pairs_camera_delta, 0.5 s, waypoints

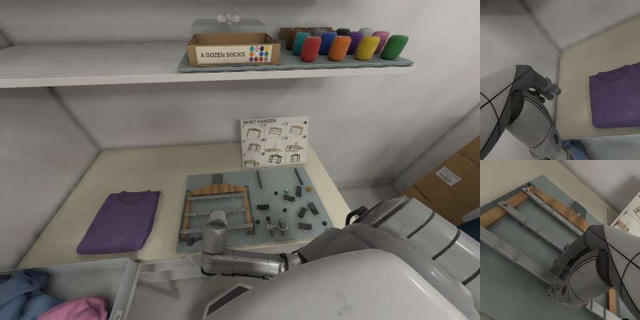R -103 303 715, 0 70 71, -10 -71 70, 11, tips 16 36 134, 26 63 135, 7 63 135, -11 46 60. L -606 186 325, 0 70 72, 48 63 -61, 104, tips 9 10 133, 25 -112 135, 6 -113 135, -11 -113 131. Base. Head -29 46. Camera 1535, 0 -70 -72

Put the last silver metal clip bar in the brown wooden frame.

R: position x=-1 y=+4 z=+6 rotation rx=+0.5 ry=+0.7 rz=-0.1 grip=-11 thumb thumb_x=-2 thumb_y=+22 thumb_z=-8 index index_x=-2 index_y=-10 index_z=-4 middle middle_x=-2 middle_y=-10 middle_z=-4 ring ring_x=+0 ring_y=-1 ring_z=+1 | L: position x=+0 y=+0 z=+0 | base forward=+0 left=+0 turn_left=+0.0
